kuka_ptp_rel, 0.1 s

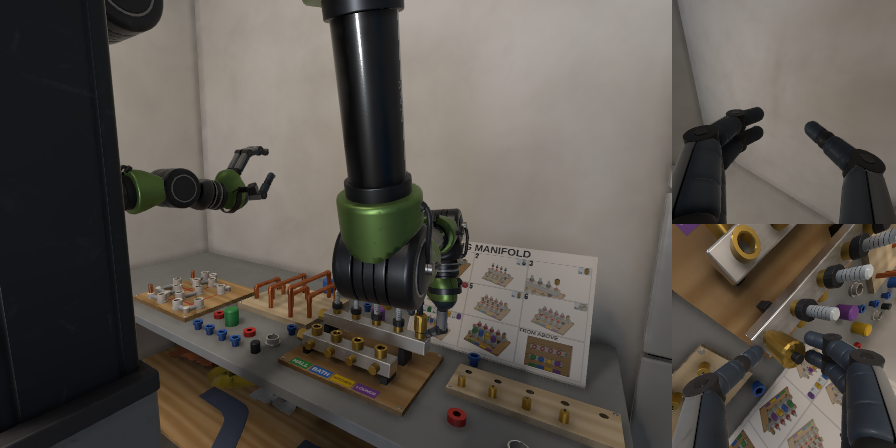R joints -7 8 86 -7 -101 -48, 544 -125 129, 29 41 -86, 51 70 51, 44, tips 0 -31 145, 12 30 147, -12 30 147. L joints 0 -50 142 2 -15 -2, 394 221 479, 88 0 47, 47 0 -88, 44, tips 0 31 145, 12 -30 147, -12 -30 147. Torso joints 840. Base. Camera -195 -395 481, 81 56 -17, 57 -82 0

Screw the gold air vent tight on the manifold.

R: PTP_REL {A1 0.11, A2 1.64, A3 -2.22, A4 -0.46, A5 2.98, A6 -11.76}
R: GRIP(44.3)
L: GRIP(44.5)
